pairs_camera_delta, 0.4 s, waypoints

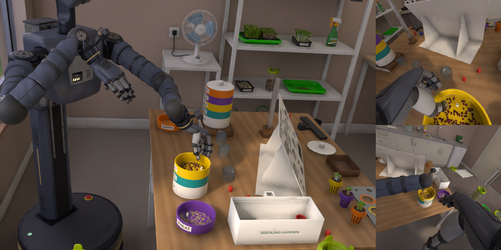R -241 -118 1382, 12 73 68, 82 31 -48, 96, tips 15 -12 123, 21 106 124, 4 106 125, -13 107 122, -28 104 102. L 57 114 1492, 11 99 13, -71 17 -68, 33, tips 15 -23 124, 21 -71 125, 4 -71 126, -12 -71 122, -28 -74 109. Base. Camera 885, 8 -89 -44

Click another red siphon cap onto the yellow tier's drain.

R: position x=+0 y=+0 z=+0 index index_x=+0 index_y=+0 index_z=+0 | L: position x=-14 y=-42 z=-6 rotation rx=-0.2 ry=+7.4 rz=+3.5 grip=-1 thumb thumb_x=+0 thumb_y=+0 thumb_z=+0 index index_x=+0 index_y=+0 index_z=+0 middle middle_x=+0 middle_y=+0 middle_z=+0 ring ring_x=+0 ring_y=+0 ring_z=+0 little little_x=+0 little_y=+0 little_z=+0
